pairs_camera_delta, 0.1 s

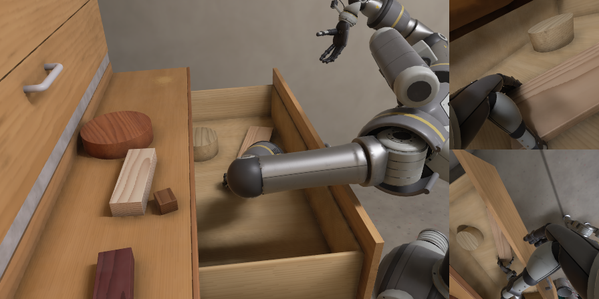R 341 -361 1341, -84 51 -20, 31 74 60, 81, tips 13 -11 103, 18 85 105, 3 90 105, -10 90 102, -24 88 86. L 62 112 1292, 6 64 77, 97 15 -20, 81, tips 13 14 101, 19 -95 101, 4 -94 103, -10 -97 97, -23 -87 86. Camera 796, -5 -85 -53

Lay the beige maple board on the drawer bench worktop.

R: position x=+0 y=+0 z=+0 thumb thumb_x=+0 thumb_y=+0 thumb_z=+1 index index_x=+0 index_y=+3 index_z=-1 middle middle_x=+0 middle_y=+0 middle_z=+0 ring ring_x=+0 ring_y=+0 ring_z=+0 little little_x=+0 little_y=+0 little_z=+0 | L: position x=-10 y=+20 z=-34 rotation rx=-0.1 ry=+0.0 rz=-0.2 thumb thumb_x=-1 thumb_y=-22 thumb_z=+4 index index_x=-2 index_y=+20 index_z=+5 middle middle_x=+0 middle_y=+8 middle_z=+1 ring ring_x=+0 ring_y=+1 ring_z=+1 little little_x=+0 little_y=-1 little_z=+0
